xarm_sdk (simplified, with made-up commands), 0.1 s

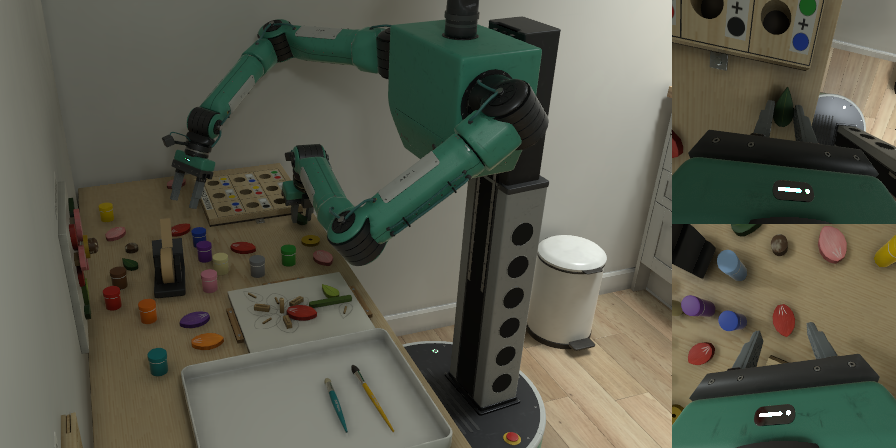R 635 -353 84, 39 19 -90, 45 -89 0, 66. L 347 -252 25, -1 -34 -94, -100 6 -1, 29. Base. Camera 957 1387 936, -35 -81 -47, -92 40 1
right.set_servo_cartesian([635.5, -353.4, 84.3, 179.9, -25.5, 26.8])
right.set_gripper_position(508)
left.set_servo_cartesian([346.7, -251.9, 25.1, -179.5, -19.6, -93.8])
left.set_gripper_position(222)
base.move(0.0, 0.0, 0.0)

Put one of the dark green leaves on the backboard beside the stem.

left.set_servo_cartesian([350.6, -228.1, 48.1, -179.7, -19.5, -88.7])
left.set_gripper_position(148)
